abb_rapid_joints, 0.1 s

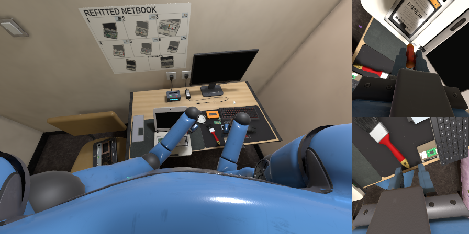R joints 28 -5 115 0 -110 -18, 358 -364 855, -1 1 -100, -18 -98 -1, 32. L joints -45 19 87 0 -106 168, 409 -116 864, 0 0 -100, 84 54 0, 20. Torso joints 705. Base. Head -5 60. Camera 96 -6 1614, 49 -4 -87, -8 -100 0
T_ROB_R: MoveAbsJ [28.2,-5.0,115.0,0.2,-110.4,-17.5], vmax, fine, tool0;
T_ROB_R: g_MoveTo 32.4;
T_ROB_L: MoveAbsJ [-45.2,18.8,86.8,0.0,-105.8,167.6], vmax, fine, tool0;
T_ROB_L: g_MoveTo 19.6;
Set_torso [705.2];
Set_base [0.0,0.0,0.0];
Set_head [-4.6,60.2];

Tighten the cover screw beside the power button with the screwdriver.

T_ROB_L: MoveAbsJ [-45.1,18.6,86.3,0.0,-105.1,167.5], vmax, fine, tool0;
T_ROB_L: g_MoveTo 0.1;
Set_base [0.1,0.0,0.0];
